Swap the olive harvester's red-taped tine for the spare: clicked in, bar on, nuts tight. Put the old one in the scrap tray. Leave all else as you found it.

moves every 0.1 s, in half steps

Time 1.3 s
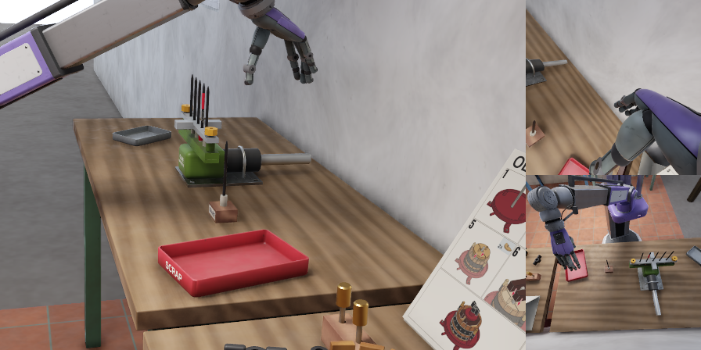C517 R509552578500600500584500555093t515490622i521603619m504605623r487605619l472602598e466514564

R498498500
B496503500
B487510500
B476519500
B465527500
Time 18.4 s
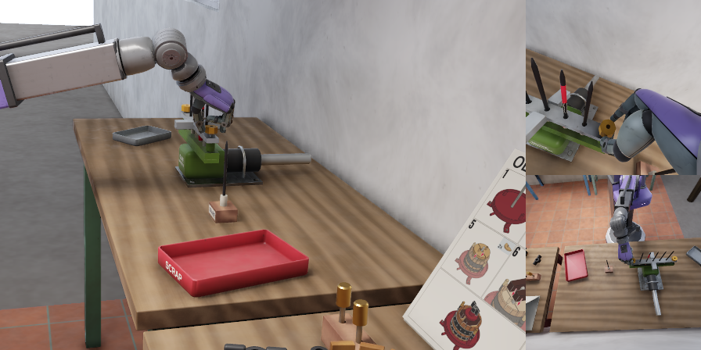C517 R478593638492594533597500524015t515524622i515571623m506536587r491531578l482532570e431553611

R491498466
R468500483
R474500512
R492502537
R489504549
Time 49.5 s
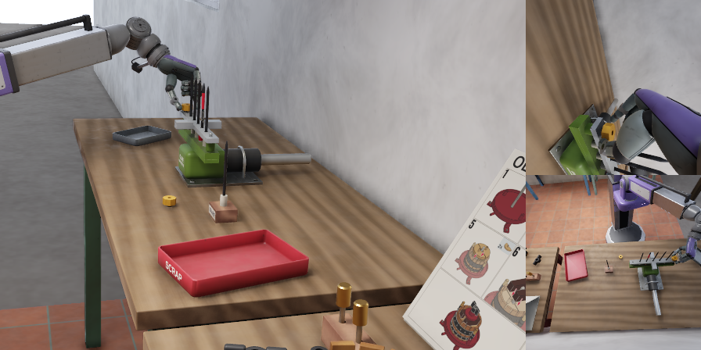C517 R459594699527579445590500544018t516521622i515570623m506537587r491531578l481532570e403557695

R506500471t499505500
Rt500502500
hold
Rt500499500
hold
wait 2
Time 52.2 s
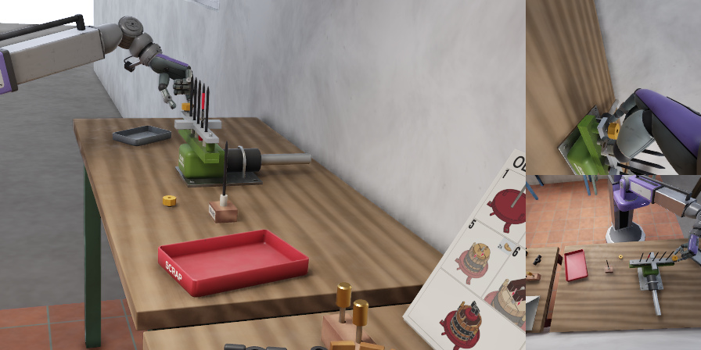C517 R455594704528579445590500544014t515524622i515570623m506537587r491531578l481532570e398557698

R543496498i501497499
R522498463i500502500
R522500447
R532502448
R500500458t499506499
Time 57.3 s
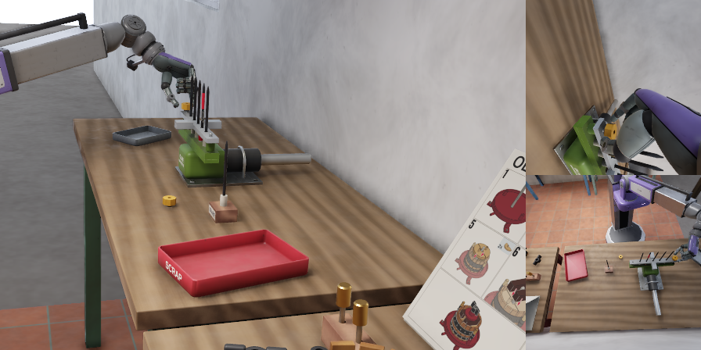C517 R455593703528579445590500544015t515524622i515571623m506537587r491531578l481532570e400556698

R525500520
R528502490
R512502457
R506500444t499502500
R509502451t498505500
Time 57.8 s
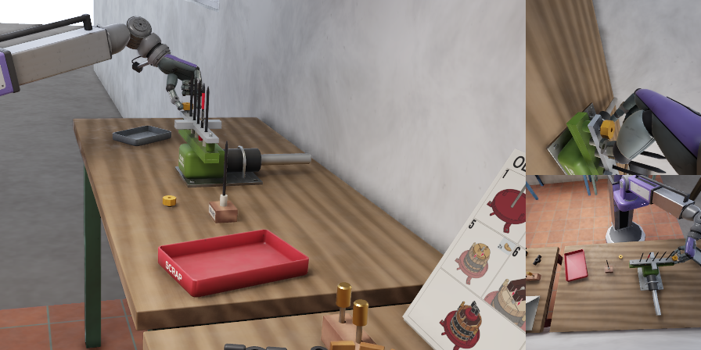C517 R459593698527579445590500544017t515522622i515571623m506537587r491531578l481532570e404557695

R506500473
Rt500501500
hold
hold
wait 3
R496498499500494500500
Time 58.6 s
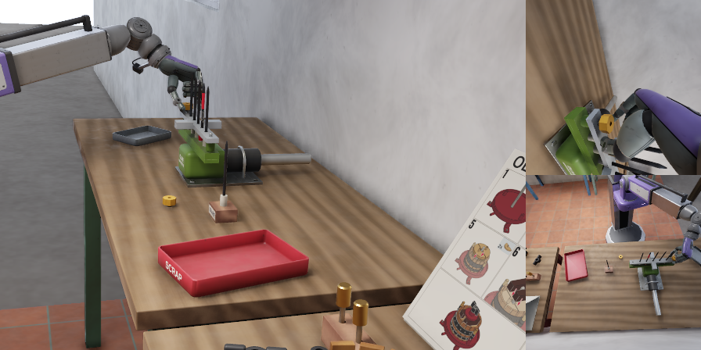C517 R460594696527579445590500544014t515524622i515571623m506537587r491531578l481532570e404557692

R491498505500488500500
R486496510500480500500
R484496514500474500500t500502500
R486498512502474500500t500505500i500497500
R491498507502482500500t500505500
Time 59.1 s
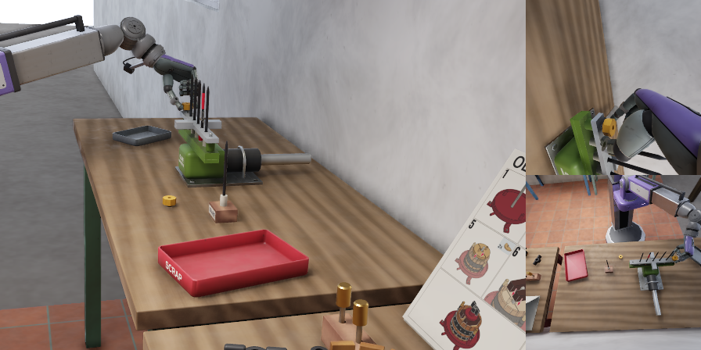C517 R457593699537579450580500559013t515526622i515570623m506537587r491531578l481532570e400557689

R496498501t500505500i500497500
R498498500500496500500t500500499
Rt501510497i501492499m500499498r500500498l501500500
Rt503519493i503483496m500498496r500499496l502500497
Rt504526490i504477493m500498496l502499496
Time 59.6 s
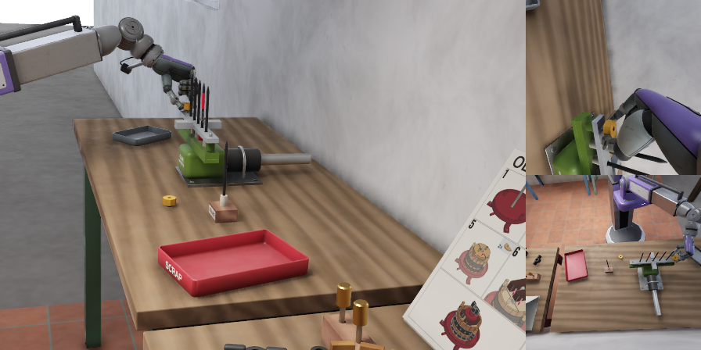C517 R457593700539579452578500563009t514528622i516567623m506536585r491531577l482532569e399557688

Ri503478494m500498496r500499496
Rm500498496r500499496l502499496
Rm500498496r500499496l502500496
Rt504524491i503478494m500499496r500499496l501500496
R500498498500498500500m500499496r500499496l501499496
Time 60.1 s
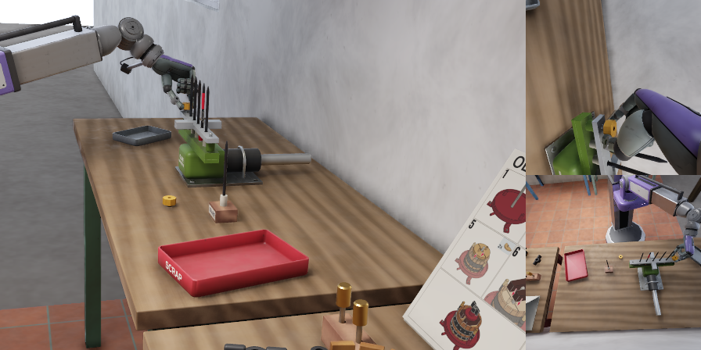C517 R457593700539579452578500563006t514528622i515567623m507533579r492529571l484531562e399557688

R498496498500494500500m500499496r500499496l500500497
R498496498500488500500m500499496r500499496l500500497
R496498497502478498500m500499496r500499496
R497496495502472498500m500499496r500500496l500501498
R497494495500472500500
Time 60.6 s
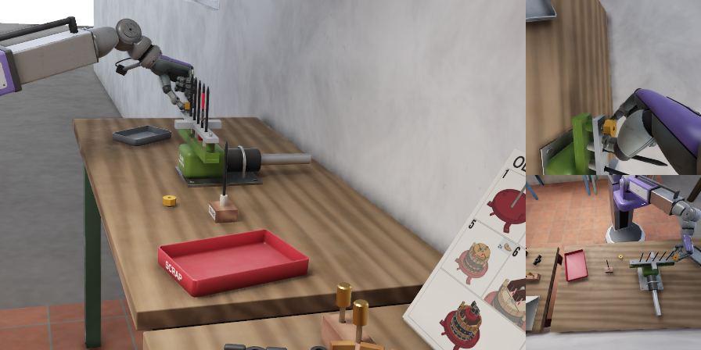C517 R457593700547579459566500575006t514528622i515567623m507532573r492528566l483531557e398557683

R499492496500476500500t505524491m500500497r500500497
R498492498500482500500
R498492498
hold
hold
hold
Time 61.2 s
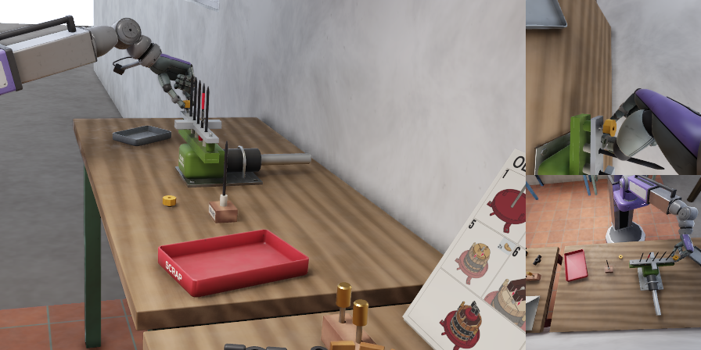C517 R457592700550579464558500581006t516529622i515567623m507532571r492528565l483531557e398556678

hold
hold
R500498498500498500500
Rt502524491m500501499r500501498
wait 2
R497488495
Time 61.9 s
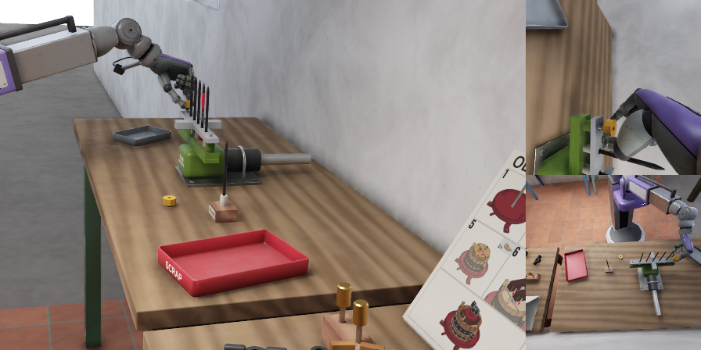C517 R457592700551579464557500582006t515529622i515567623m507533570r492529564l483531557e399556678

R492478497502502500500
R484478498502508500500
R474486498500514500500
R454500499500524500500
R439512499500534500500
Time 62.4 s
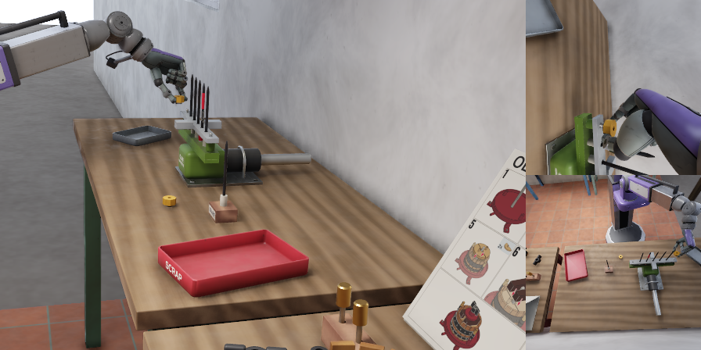C517 R449590699545579459568500574006t515529622i515567623m507533570r492529564l483531557e393554681

R441524501500540500500
R453532503500540502500
R464542509500540502500
R468548509500540502500
R472552510500540502500
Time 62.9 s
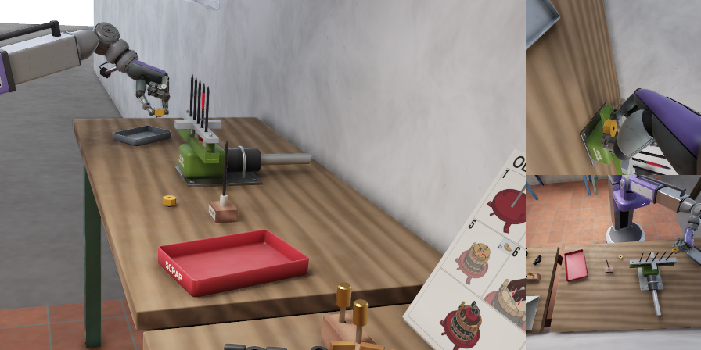C517 R438600701527579446589500545006t515529622i515567623m507533570r492529564l483531557e384561693

R478554511502540500500
R484566514502540500500
R491578517500540502500
R499578518500536502500
R506572517500530502500
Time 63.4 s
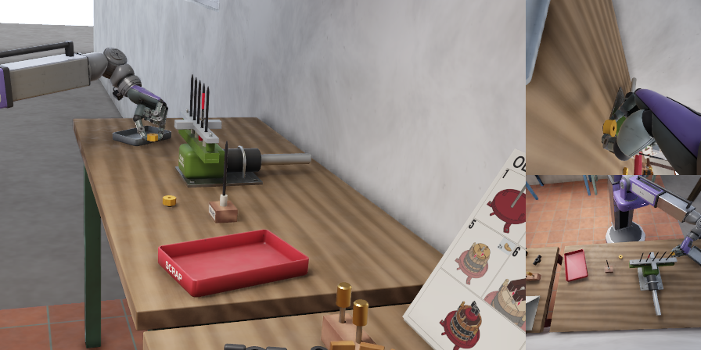C517 R435619705507580440599500513006t515529622i515567623m507533570r492529564l483531557e387576708

R507556509500520500500
R503540505500510500500
R500528500
R500522498t502518494i503483496
R500514498t501506498i501494499r500500499
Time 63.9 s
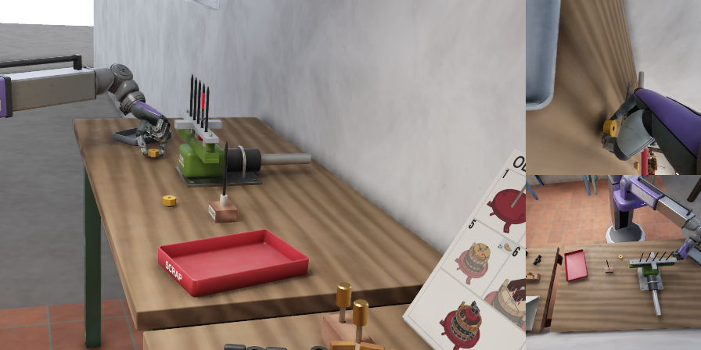C517 R435628706503580440600501506006t515528622i515567623m507533570r492529564l483531557e390586713

Rt500499500i500501500r500500501
R500500498r499500500
Rt500499500i500501500r500500499
Rr500500499
Rt500498500i500503500
Rt500493500i499506500m500500504r500500503l500500504
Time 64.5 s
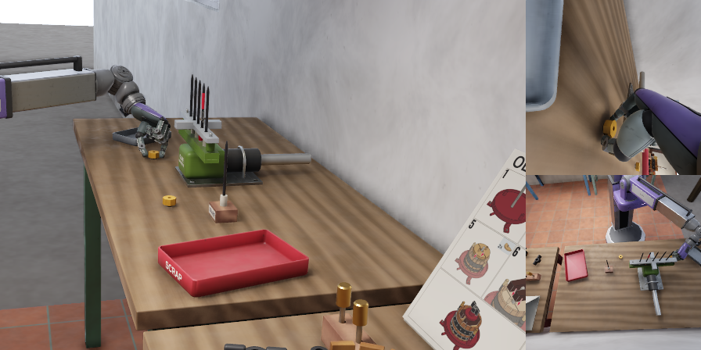C517 R435629706503580440600501506010t515526622i515570623m507533570r492529564l483531557e390587713

Rm500501506r500499505
Rt500496500i500503500m500502511r499501509l500500509
Rm500501506l500499507
Rm500500507l500501507
R498490498m499501506r500501503l500501506
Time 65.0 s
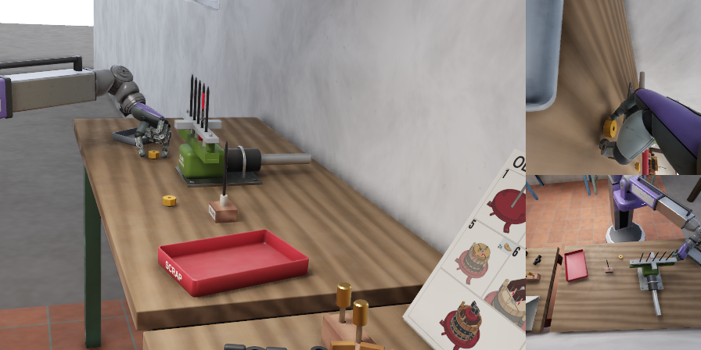C517 R436629706503580440600501506019t515520622i515575623m507534580r492530574l482531566e390587713

R499476496r500501503l500502504
R499460492502502500500r500501502
R502448484m500501502r500501501l500501502
R503448478507510497500t501501500m500502502
R506454475511520492500t501507499i501494500m500501500r500500499l501500500
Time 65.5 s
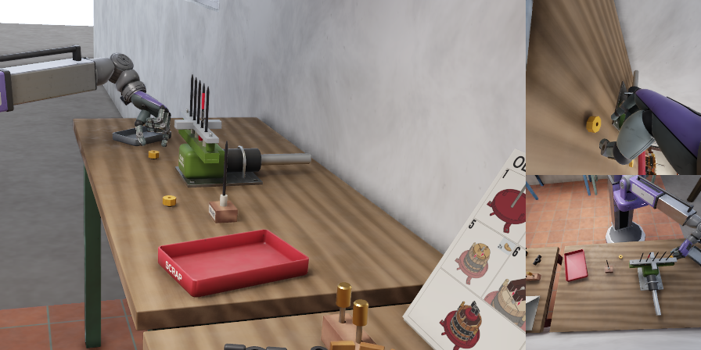C517 R436620704502581441600500503020t515520622i515575623m506535586r492531578l482532570e391578710

R506458471516528488500t500501500i499500500m500501501r499500500l500500501
R508454463518532487500t500505499i500496500r500500499
R507450456518532487500t499497500i499502500r499500500
R507448456518532487500t500498500r500500499
R507448456518532487500r500500499
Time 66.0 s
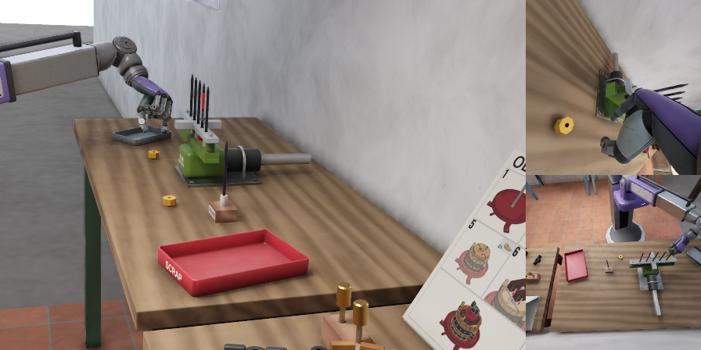C517 R437608696497589455596490475017t515523621i515573623m506536587r491531578l482532570e394568703

R509450455518532487500r501500500
R511454455518532487500
R514456458518532489500
R516460458518532489500r499500500
R518462460518532487500
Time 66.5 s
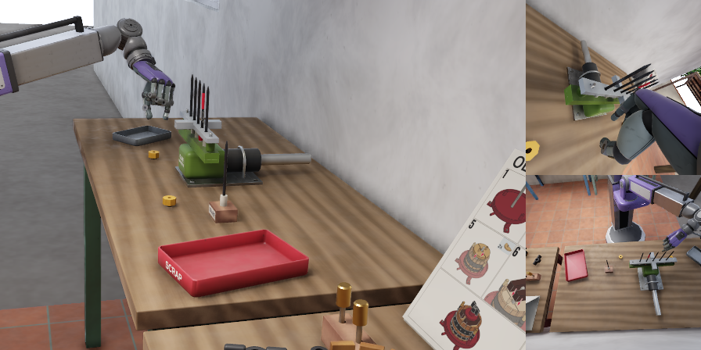C517 R441597686497596472584487447018t515522622i515573623m506536587r492531578l482532571e399557695

R520464461518532487500
R524468463518532487500
R526470461518532487500
R528474464518532487500
R528476464518532489500
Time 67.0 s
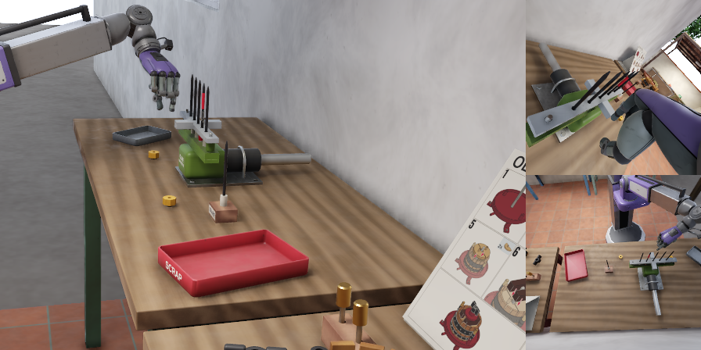C517 R447590677503599488564489424018t515522622i515573623m506536587r491531579l481532571e406549687

R530476464518532489500
R532476464518532487500
R530476464518532487500
R527482468516528488500
R524492473516524488500
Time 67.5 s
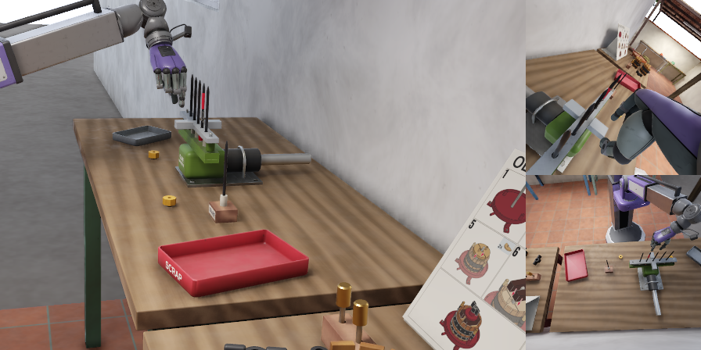C517 R455584669513599502539497408018t515522622i515573623m506536587r491531579l481532571e415543679

R519506483511518492500
R513520492
R509522497
hold
R498502498
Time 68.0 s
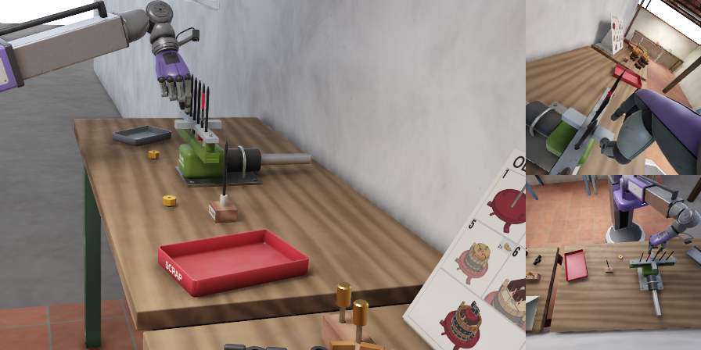C517 R459588667516598506532500405018t515522622i515573623m506536587r491531579l481532571e418546676

hold
hold
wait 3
R502510500
R504522501
R506530501
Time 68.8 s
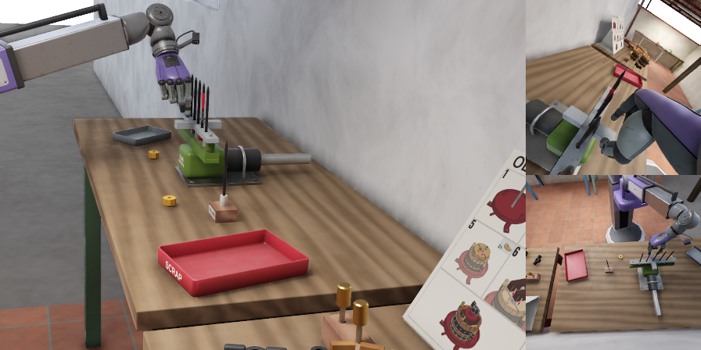C517 R459591668516598506532500405018t515522622i515573623m506536587r491531579l481532571e418548677

R506530501t500501500i500498500
R506528501t500504501i500495500
R504524499i500495500
R502512498t500504500i500494499
Rt500505500i501494500
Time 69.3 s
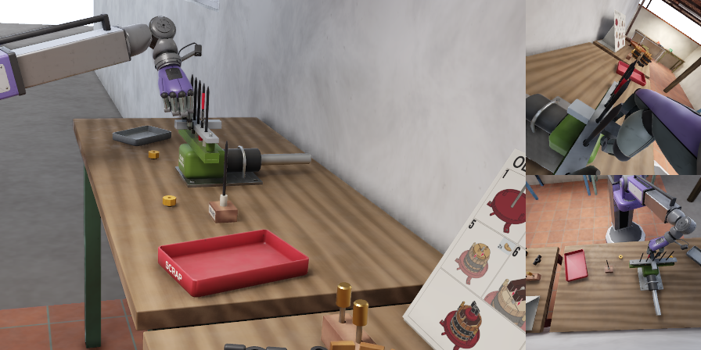C517 R461597668516598506532500405012t515525622i515568623m506536587r491531579l481532571e419554677

Rt500505500
Ri500501500
Rt500501499
Rt501516494i502484496m500499498r500499497l501500498
Rt504531485i506467488m500498496r501499496l502499496
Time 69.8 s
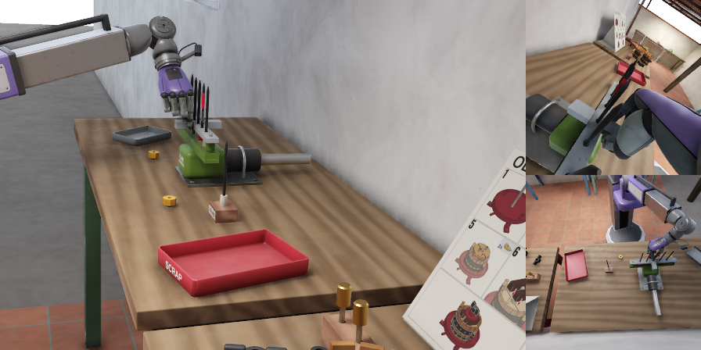C517 R461597668516598506532500405006t515530622i515566623m506536586r491531578l481532570e419554677

Rt505540478i508457480m500498496
Ri508459480m500498496r500499496l502500496
Rt505539477m500498496r500499496l502500496
Rm500498496r500499496
Rm501499496r500499496l501499496
Rt506538478m501499496r500499496l500499496
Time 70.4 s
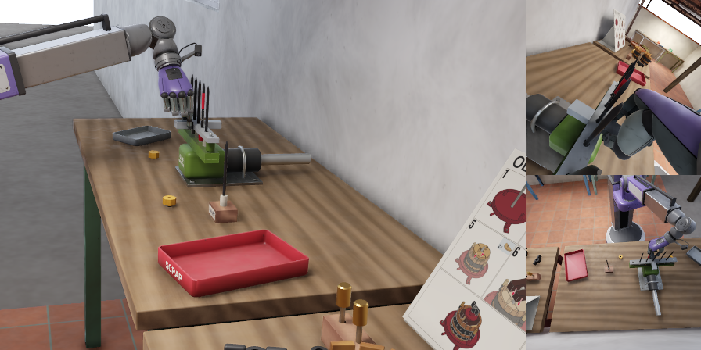C517 R461597668517598506532500405002t515532621i516564622m506533579r492529572l484531563e419554677

Rm500499496r500499496l500499496
Rm500499496r500499496
R498494498500500498500m500499496r500499496l500500498
R498488498501500496500
R498480498503500494500m500500497r500500497l500501499
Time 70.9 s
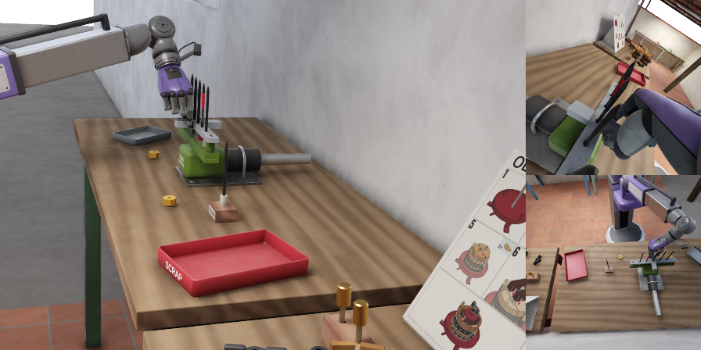C517 R461596668518598506532500405001t515532621i516564622m507532573r492528567l483530558e419553677

R496474497503500492500
R496468497
R498460498501500496500m500501498r500501498
R500448498
R498438498
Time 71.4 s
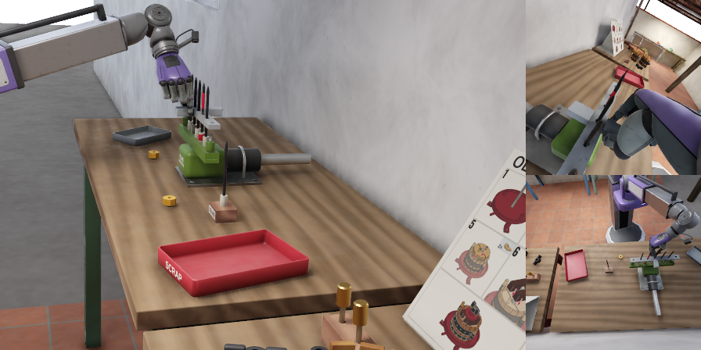C517 R461588668522597507532500405001t515532621i516564622m507532570r492529565l483531557e417546677

R498432498
R498430498
R498430498
R498432498
R498442498
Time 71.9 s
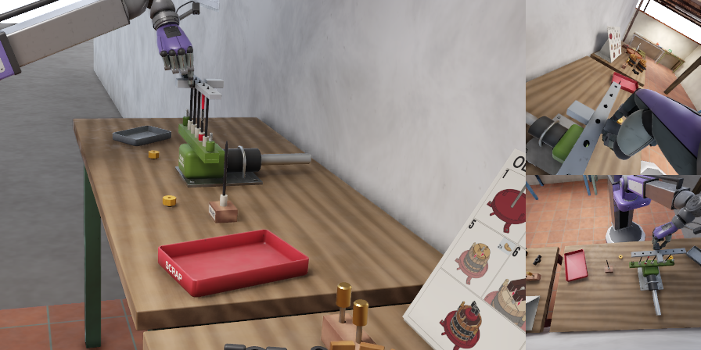C517 R460571668522597507532500405002t515532621i516564622m507533570r492529565l483531557e418531677

R500454498
R500472498
R498486498
hold
hold
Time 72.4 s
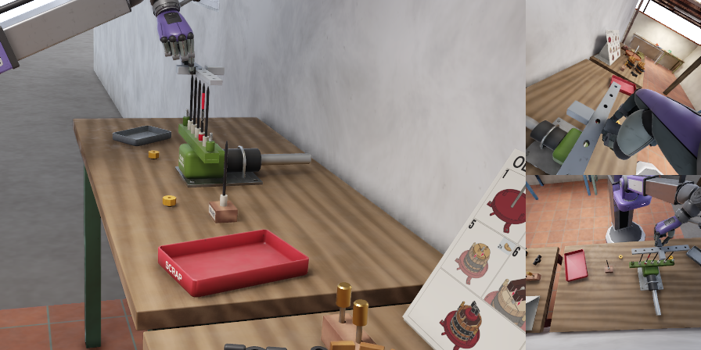C517 R460564668522597507532500405002t515532621i516564622m507533570r492529565l483531557e418526677

hold
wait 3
R485496492
R466496487
R440498479
R423504472
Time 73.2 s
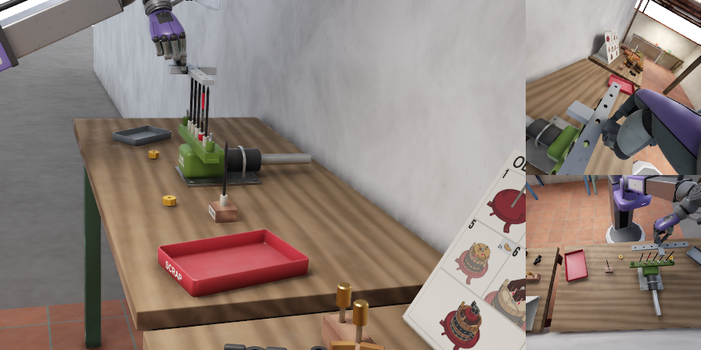C517 R454564666522597507532500405002t515532621i516564622m507533570r492529565l483531557e412526675

R419526472
R429554475500502500500
R448582480
R464602486
R471610490
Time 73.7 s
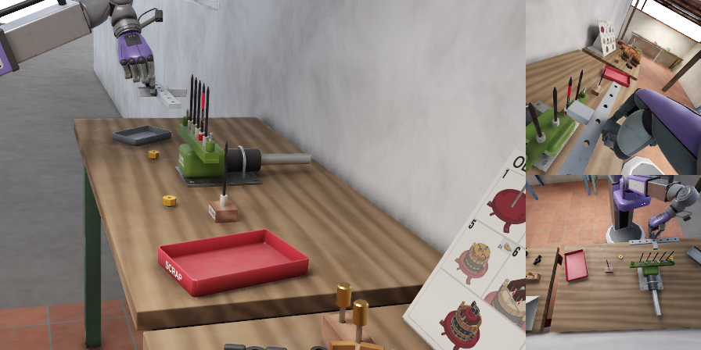C517 R438580661522597507531499405002t515532621i516564622m507533570r492529565l483531557e396541669

R473610490
R475612490500502500500
R479610491
R483604491
R485594494
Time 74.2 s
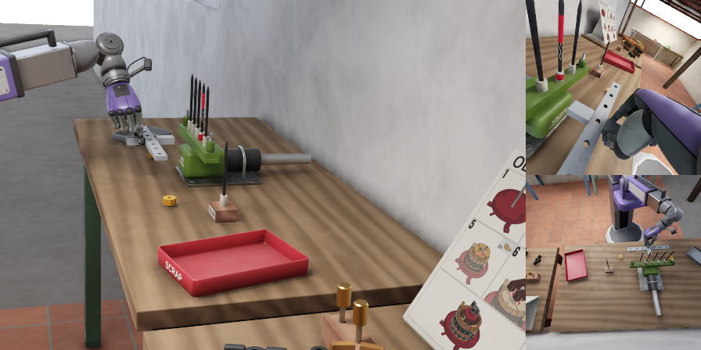C517 R433609659523597506530499405002t515532621i516564622m507533570r492529565l483531557e390566666

R488572496
R494554497
R496542497
R498538498
R498534498
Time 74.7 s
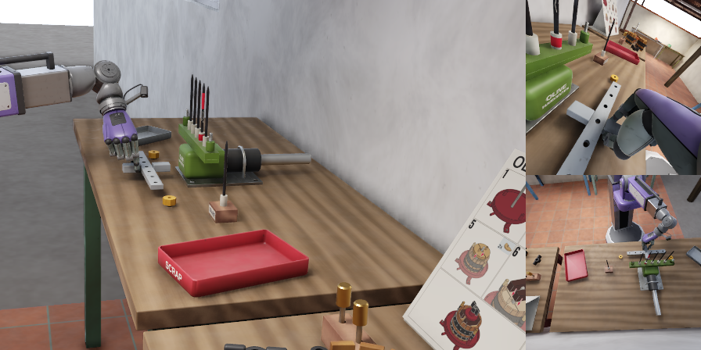C517 R431625658522597506530499405002t515532621i516564622m507533570r492529565l483531557e388579666

R498526498t505530486i506467487
R498516498t501511496i501488497
R500506498t500499500i500501500r500499500
R500500498r500500501
Ri501500500r500500499
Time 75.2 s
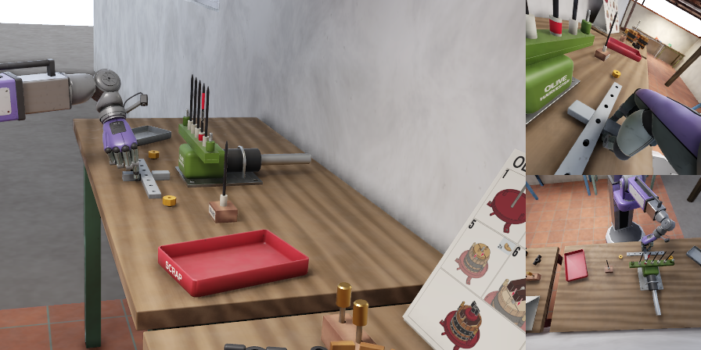C517 R431629658522597506530499405005t515530622i515567623m507533570r492529565l483531557e388582666

Rt500500499i501500500r500500499
Rt500498499i500502500r500500499
Rt500492500i500507500m500500504r500500503l500500503
Rt500490500i499511500m500501505l500499506
Rt499493501i499507500m499502511r499502509l500501509
Rt499498501i499502500m500501506l500501505
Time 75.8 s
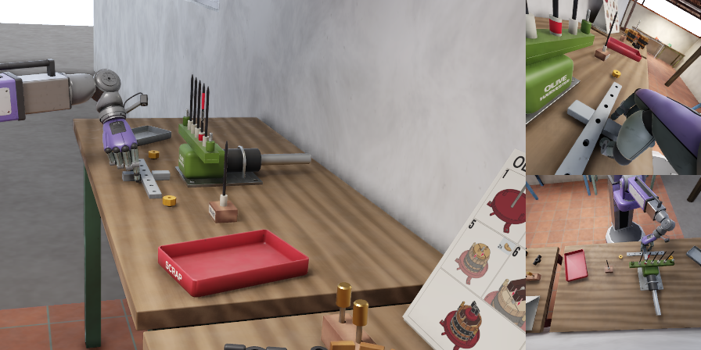C517 R431629658522597506530499405019t515521621i515576623m507533576r492529570l483530562e388582666

Rt500500501m500501504r499501505l500501503
R500490500t500501500i500497500m500501503r500501503l500500502
R502476498i500498500r500501503l500500503
R507462497502500498500m500501503r500501503l500501506
R515454494503498494500m500501503
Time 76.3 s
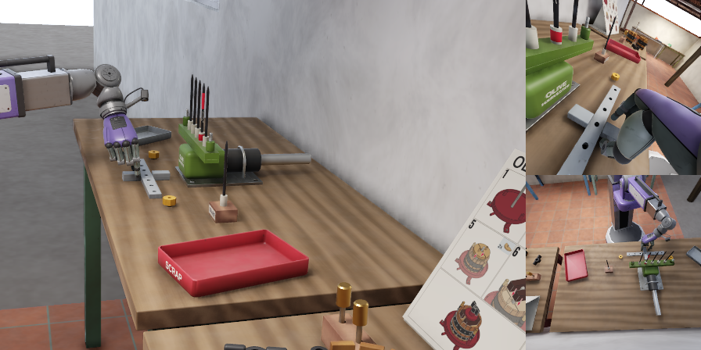C517 R432625658523597507530500405018t515521622i515574623m507535582r492531577l482531568e388579665

R519456493506496487500t500503500i500498500m499502505
R520466491511492477500t500504500i500496500
R522472489515490470500t500504500
R530472488515488466500t500504500i500496500m500500501
R536470487518488464500t500504500i500496500
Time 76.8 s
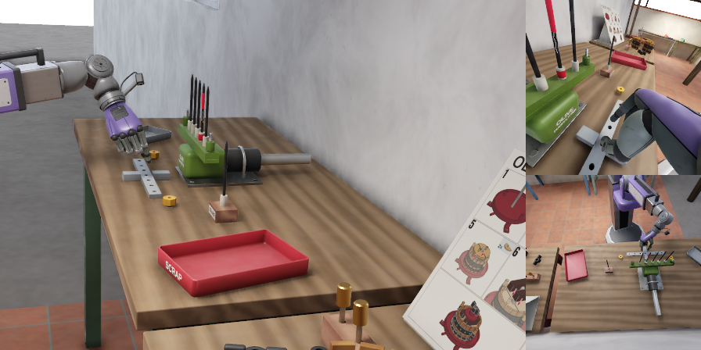C517 R438616657540590518537502407013t515525622i515570623m506537587r492531578l482532570e384575658

R539468486518488464500t500501500i500499500
R539468486518488464500t501511497i501488498m500499498r500499498l500500499
R538470488518486464500t500500501i500499500m501500500r500500499l500500501
R538470488518486464500t501505499i501493499m500500499l500501500
R539470486518488464500t501513495i502485496m500499497r500499496l501500498
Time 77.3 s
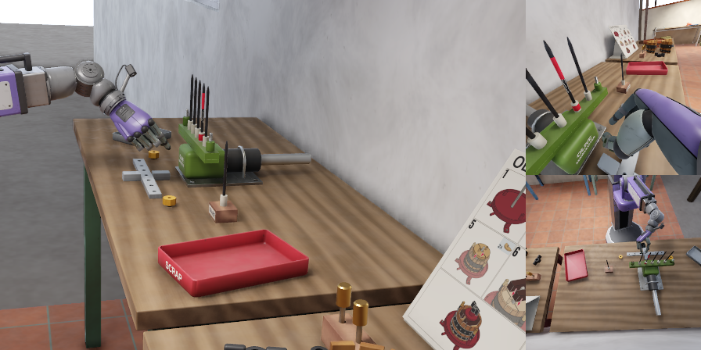C517 R449607655562570536548503413004t515531622i516564622m507536586r492531578l482532570e381577647

R538472488515490466500t500498500i500503500m500500501r499500500l500500501
R536476489515490468500i499508501r500500501
R535484497512492475500t499490503
R531492507
R525498510
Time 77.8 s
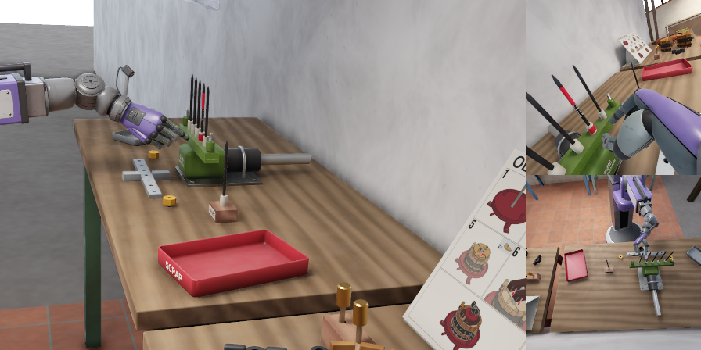C517 R459602654572550548555500416007t515529622i515566623m507536587r492531579l482532571e384581641

R513500506
hold
hold
hold
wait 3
R506500503
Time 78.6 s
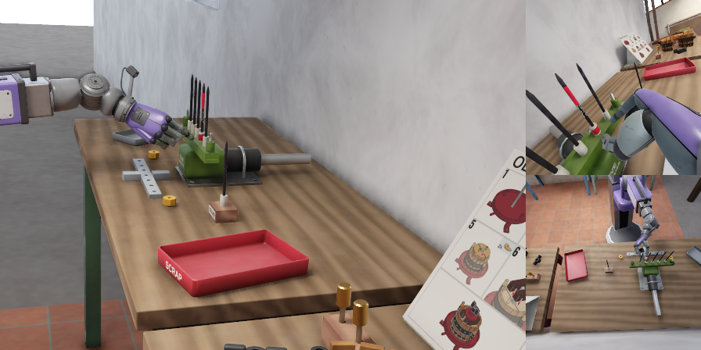C517 R461602655572550547555500416008t515528622i515566623m507536587r492531579l482532571e385582642

R515502510
R522502515
R526502516
R524502514
R521500511t500501500i500502500
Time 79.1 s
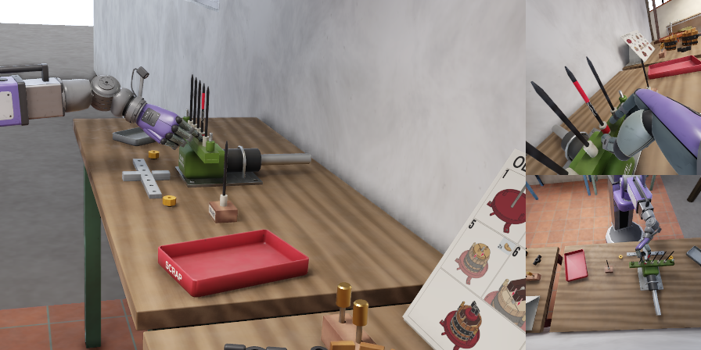C517 R467603659572550547555500416008t515528622i515566623m507536587r492531579l482532571e391582646

R515500508t500505500i500499500
R513498508i500499500
R507498505i500499500
Rt500504500i500499500
Ri500499500
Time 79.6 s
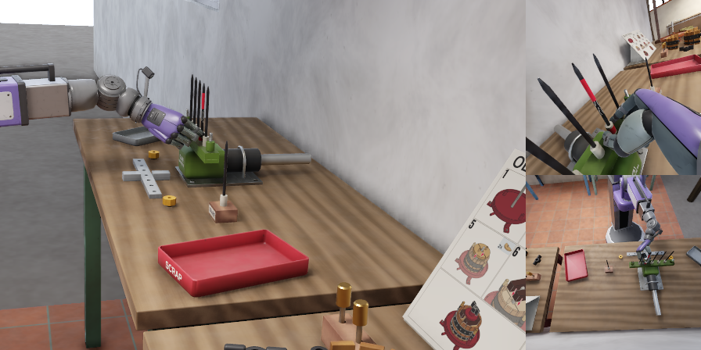C517 R469603660572550547555500416002t515534622i515566623m507536587r492531579l482532571e394582647

Rt500503500
Rt500503500i500498500
Rt499499500i500498500
Rt500498500i501497500
Ri501496499
Ri501495499
Rt502516494i502484496m500500498r500500498l501500499
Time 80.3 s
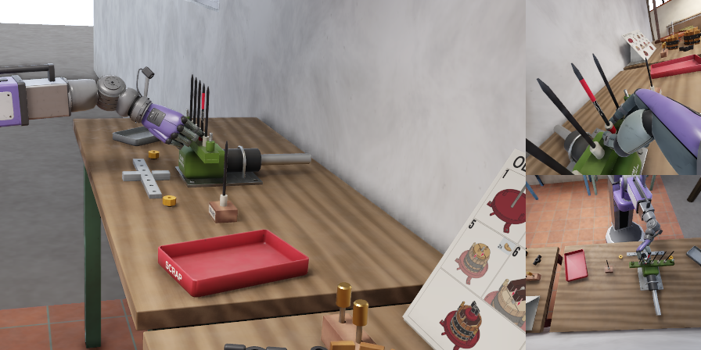C517 R469603660572550547555500416000t515534622i516562622m507536587r492531579l482532571e394582647

Rt504531485i505469488m500498496r500499496l502500497
Rt507540474i509458477m500498496l502499496
Rm500498496r500499496l502499496
Rt507540475i509457476m500498496r500499496l502499496
Ri509457475m500498496r500499496l501499496
